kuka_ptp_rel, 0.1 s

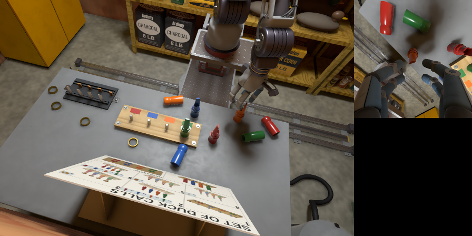R joints -18 12 129 0 40 57, 662 121 971, 0 0 -100, 78 -63 0, 38, tips 18 -27 146, 18 27 146, -18 27 146, -18 -27 146. Torso joints 399. Camera 1188 -26 1583, -52 -8 -85, -26 96 6

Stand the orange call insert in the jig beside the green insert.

PTP_REL {A1 0.03, A2 1.50, A3 0.66, A4 0.00, A5 -2.17, A6 -0.03}
GRIP(38.6)
